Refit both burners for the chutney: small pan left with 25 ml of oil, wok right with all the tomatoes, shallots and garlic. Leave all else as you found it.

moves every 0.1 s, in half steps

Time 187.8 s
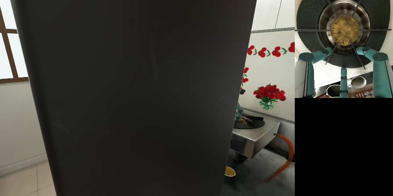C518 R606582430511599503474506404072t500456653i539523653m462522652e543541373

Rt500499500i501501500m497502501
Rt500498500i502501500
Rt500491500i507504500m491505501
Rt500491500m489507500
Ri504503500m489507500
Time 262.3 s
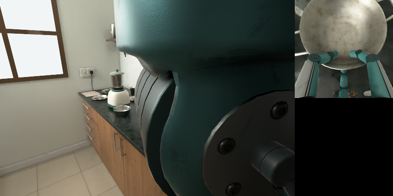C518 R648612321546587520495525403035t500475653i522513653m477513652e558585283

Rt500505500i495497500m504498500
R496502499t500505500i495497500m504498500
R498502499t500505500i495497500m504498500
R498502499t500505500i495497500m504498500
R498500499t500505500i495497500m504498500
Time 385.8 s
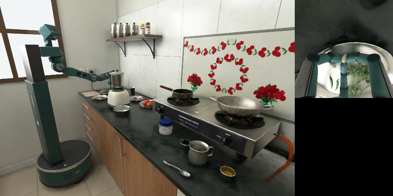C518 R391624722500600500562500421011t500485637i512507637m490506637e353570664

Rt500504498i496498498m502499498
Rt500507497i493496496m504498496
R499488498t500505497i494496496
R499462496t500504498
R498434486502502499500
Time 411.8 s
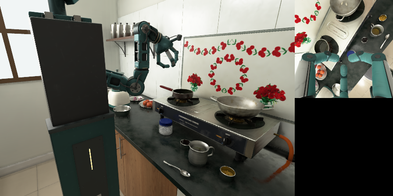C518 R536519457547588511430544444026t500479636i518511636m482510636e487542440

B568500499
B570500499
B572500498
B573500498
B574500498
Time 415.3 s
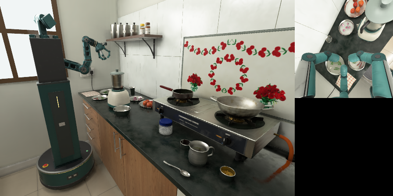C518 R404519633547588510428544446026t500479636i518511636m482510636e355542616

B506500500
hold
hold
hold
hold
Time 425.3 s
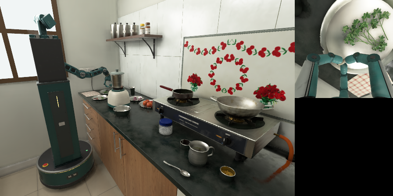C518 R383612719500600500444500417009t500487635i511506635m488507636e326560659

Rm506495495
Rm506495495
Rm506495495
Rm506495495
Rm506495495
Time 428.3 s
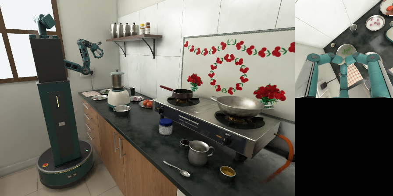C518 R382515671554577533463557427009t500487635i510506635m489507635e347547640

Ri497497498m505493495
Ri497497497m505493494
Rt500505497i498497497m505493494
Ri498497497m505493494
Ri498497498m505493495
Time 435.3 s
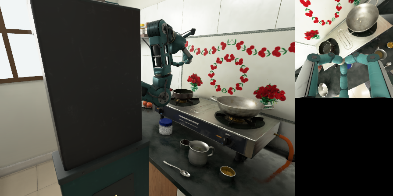C518 R551515441554577534465557426009t500487635i510506635m489507635e517546410

R523516494500502500500i500496498m505493495
R545532490499504498500i500496498m505493495
R567546486499508496500i500496499m505493495
R580556482499508496500i500496499m505493495
R586560481501508496500i500496499m505493495
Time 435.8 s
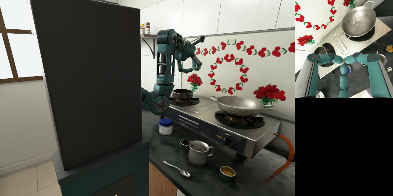C518 R565524438556577531462557427009t500487635i510506635m489507635e515555403

R586562481501508496500i500496499m505493495
R586560481499510496500i500496499m505493495
R586560481498510494500i500496499m505493495
R586560481500508494500i500495499m505493495
R585560483501508496500i500495499m505493495
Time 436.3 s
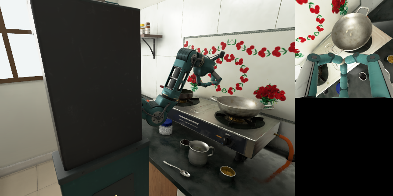C518 R588540433561575526459558430009t500487635i510506635m489507635e512563396

R576554483501508496500i500495498m505493495
R567546486498508494500i500495498m505493495
R551534488t500505497i500495498m505493495
R535524493501504498500i500496498m505494495
R522514496501502498500i500496499m505494495
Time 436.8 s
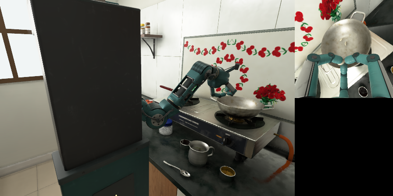C518 R605552430564574522456559432008t500487635i510506635m489507635e512564393

R512508499t500504498i500496499m505494495
R506502498i500495499m505494495
Ri500495499m505494495
Ri500495499m505494495
Rt500504497i500495498m505494495
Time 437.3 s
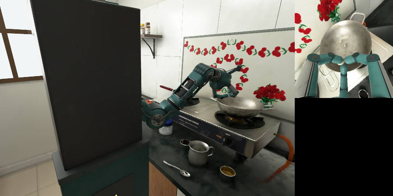C518 R606553429564573522456559432008t500487635i510506635m489507635e512563393

Ri500495498m505494495
Ri500495498m505494495
R498500501i501495499m505494495
Ri501495499m505494495
R499500502i501495499m505494495
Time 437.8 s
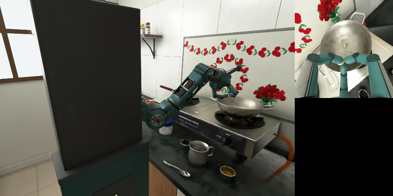C518 R606553430565573522456559432008t500487635i510506635m489507635e512564393

Ri500495499m505494495
Ri500495499m505494495
Ri500495499m505494495
R506502500501504504500i500495498m505494495
R515504500501508510500i501495498m505494495
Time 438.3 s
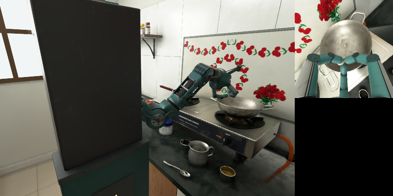C518 R607553430564574522455559433008t500487635i510506635m489506635e512563393

R524508504501512518500i501495498m505494495
R533512506503516526500i501496498m505494495
R539516506503518528500i501495499m505494495
R541520505502518529500i501495499m505494495
R541534505501518527500t500504498i500495499m505494495
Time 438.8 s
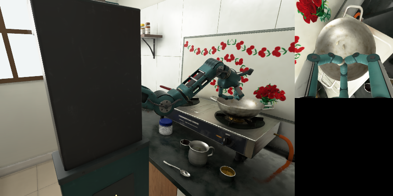C518 R615557431548586515434547442008t500488635i510506635m489506635e520549397

R541552505502516524500i500495499m505494495
R531566506502510514500i500495499m505494495
R520568505501504504500i501495499m505494495
R512560505i501495499m505494495
R509546504i501495499m505494495
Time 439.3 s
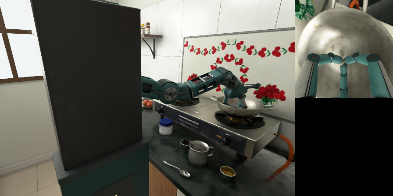C518 R622573432538591513424539448008t500488635i510506635m489506635e524539398

R507530502i501495499m505494495
R504518501500500500500i501495499m505494495
R502510499i501495499m505494495
Ri501495499m505494495
Ri501495498m505494495
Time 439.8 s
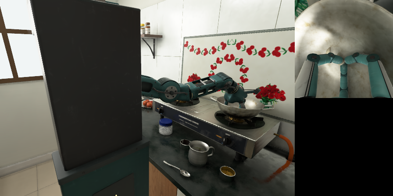C518 R623578433539591513424539448008t500488635i510506635m489506635e524538399

Ri501495498m505494495
Ri500497499m505494496
Rt500502499i500498500m502497498
R498498501t500499500i500500501m499500500
R498496501i501501500
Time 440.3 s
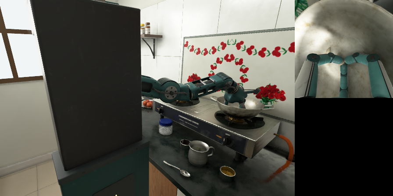C518 R623578433539591513424539448009t500487635i510506635m488507635e524538399

R498494501t500498500i502501500m498501500
R496480499t500498500i503502500m498501500
R491460496t500496500i504502500m497502500
R482436496t500490501i509505501m492505501
R472416495499498498500t500485502i513508501m487507501
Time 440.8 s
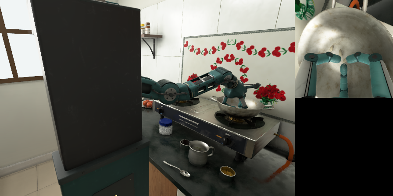C518 R621570432539591513424539448019t500482636i515509635m484509636e523540398

R456410499501496496500t500484504i516509506m484509506
R444414501500492494500t500488505i512507506
R431424504500490494500t500494503
R423434506500488492500i503502502
R417440508501486489500
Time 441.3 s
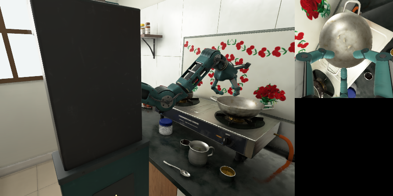C518 R606548433544588516431545443054t500465641i530518642m469518641e520548399

R415442508501486489500
R413442509499484490500
R413444509499484490500
R415444508501486489500
R415444508502486491500
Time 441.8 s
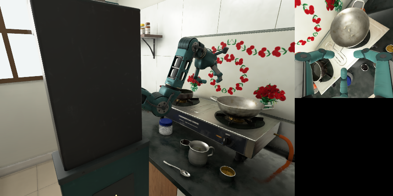C518 R583532435552582524445553435055t500465641i531518642m469518642e516554401

R413442509500484492500
R413442509499484490500
R415442508501486489500
R416442510501486489500
R426448510499486490500
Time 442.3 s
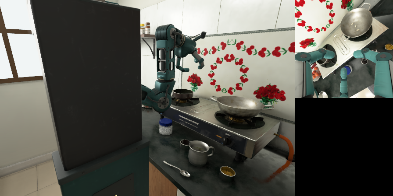C518 R560517437557576531460559430055t500465641i531518642m469518642e517549405

R440458508500488492500
R464474504501492496500
R486490502
hold
hold
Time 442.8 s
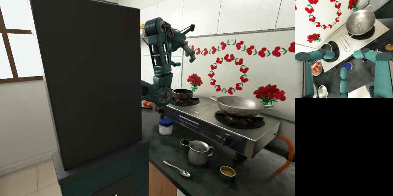C518 R552511438558574535467561428055t500465641i531518642m469518642e518545408

hold
B502500500
B505500500
B510500500
B515500500
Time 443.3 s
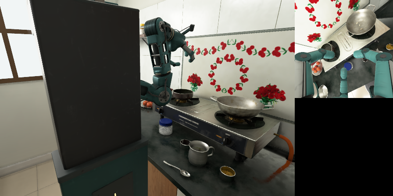C518 R551511440558574535467561428055t500465641i531518642m469518642e517545410

B521500500
B526500500
B530500500
B534500499
B539500499
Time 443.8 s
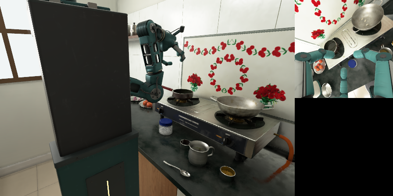C518 R542511451558574535467560428055t500465641i531518642m469518642e508545421

B544500500
B547500500
B551500500
B555500499
B558500500
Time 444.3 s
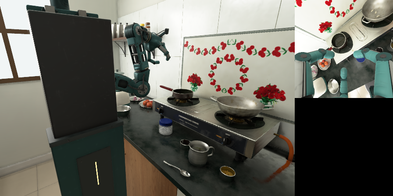C518 R526511472558574535467560428055t500465641i531518642m469518642e492545442

B561500500
B564500500
B567500499
B569500499
B571500499
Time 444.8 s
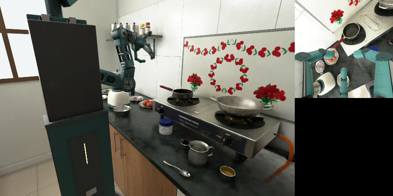C518 R505511500558574535467560428055t500465641i531518642m469518642e472545469

B573500500
B574500500
B575500500
B576500499
B576500499
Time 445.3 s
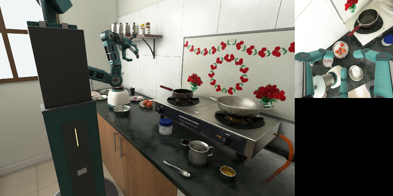C518 R481511532558574535466560428055t500465641i531518642m469518642e448545501

B576500499
B576500500
B575500500
B574500500
B573500499
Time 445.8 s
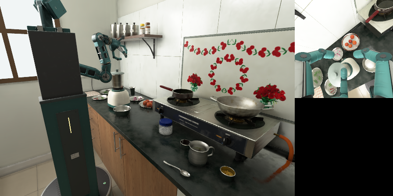C518 R457511564558574535466560428055t500465641i531518642m469518642e423545534

B570500499
B569500500
B566500500
B564500500
B561500499
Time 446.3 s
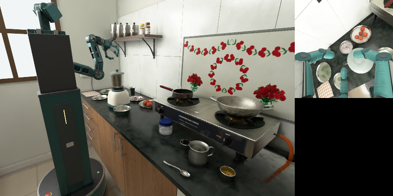C518 R435511594558574534466560428055t500465641i531518642m469518642e401545563

B558500500
B555500500
B552500500
B547500499
B543500499
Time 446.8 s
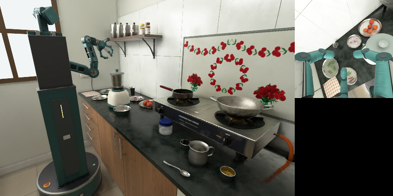C518 R418511617558574534466560428055t500465641i531518642m469518642e384545586

B539500500
B534500500
B530500500
B526500500
B521500500
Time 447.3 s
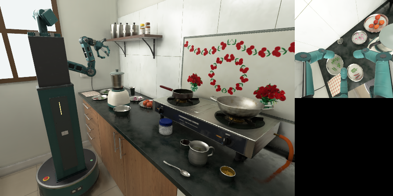C518 R407511631558574534466560428055t500465641i531518642m469518642e374545601

B516500500
B510500500
B505500500
hold
hold
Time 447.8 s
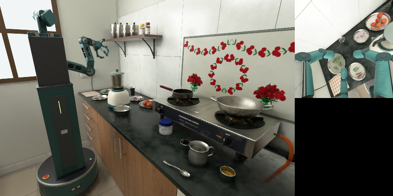C518 R404511635558574534466560428055t500465641i531518642m469518642e371545604

hold
hold
hold
R494520510498498501500
R491546519495498504500
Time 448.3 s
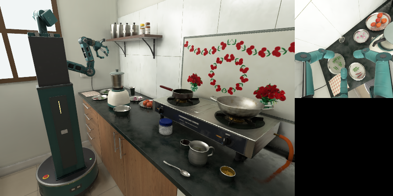C518 R404512635558574534466560427055t500465641i531518642m469518642e370546605

R485570529493496504500
R479584537491496505500
R477592539489496505500
R477592539489494507500
R479592539489494507500
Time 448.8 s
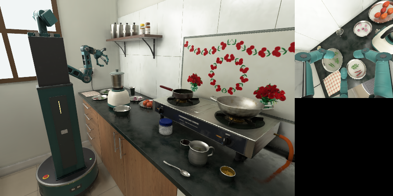C518 R399535645553579530467552421055t500465641i531518642m469518642e356564609

R479594539491494506500
R477594539491494505500
R477592539489496505500
R477592539489496505500
R479592539491494505500
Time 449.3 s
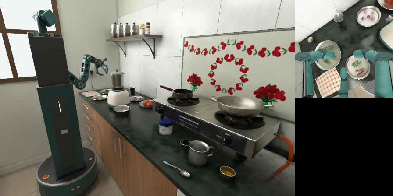C518 R393560655547585524468542415055t500465641i531518642m469518642e339579609

R479592539491494506500
R479592539491494506500
R477592539491494505500
R477592539491494505500
R481584536491496506500
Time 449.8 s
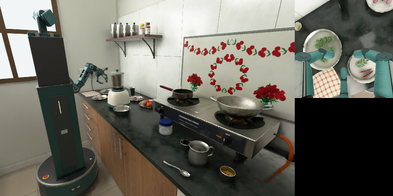C518 R387585666541589519471532410055t500465641i531518642m469518642e327587605

R484572531493496504500
R486556525495496504500
R490540517497498503500
R494524510
R495516505498498501500
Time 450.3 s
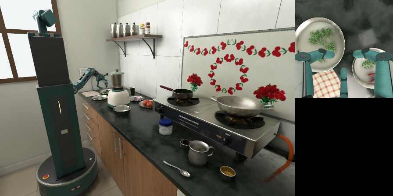C518 R384599671538591515472527408055t500465641i531518642m469518642e322589605

hold
hold
hold
R499516504498500507500t500496505i504503506m496502506
R501536510495500514500t500492511i507504510m496502509
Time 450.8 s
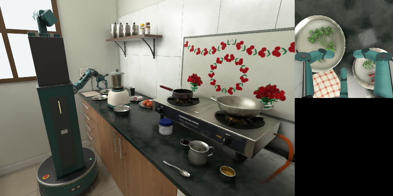C518 R383601672536592514472525407057t500464642i532518643m468519643e322588605

R501552512495500518500m495503509
R501558510494498516500t500496506i503502505m496502506
R500550506496498509500
R499536504
R502520508t500499500
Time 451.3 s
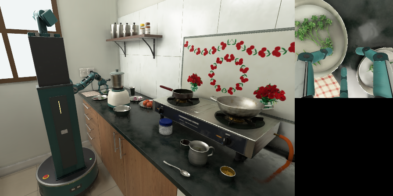C518 R383614674526596510470518406072t500457652i538522652m461522652e324588605

R506508515500500500500t500499501
R510502520
R510500520
R507500519
R507498519
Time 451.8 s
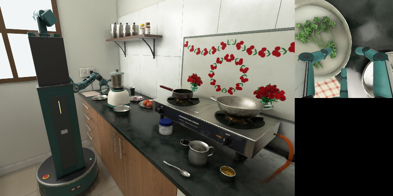C518 R385616679526596510470518406073t500456653i538522652m461523653e326586609

R507498519
R509498518
R508500514m501499500
R505500511
hold
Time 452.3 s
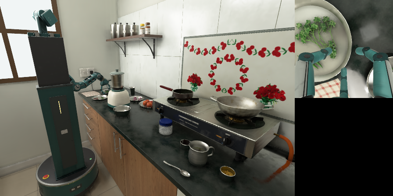C518 R387615683526596510470518406072t500456653i538522652m461522653e328583612

hold
Rm501499499
hold
R500496500
R498478501498498501500
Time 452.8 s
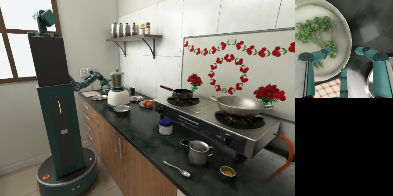C518 R387615683526596510470518406072t500456653i538522652m462522652e328583612

R494458502496496499500
R486458516487490497500
R478468533479482498500m500500501
R474480542474478497500
R474488542474478495500
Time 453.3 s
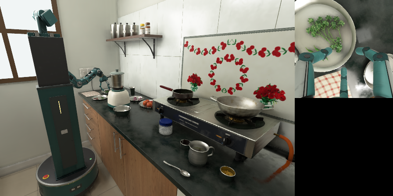C518 R383607689527596500482505402072t500456653i538522652m462522652e330577621

R474490542474478495500
R474490542474478497500
R474490542474476497500
R476490542476476496500
R477490537478480496500
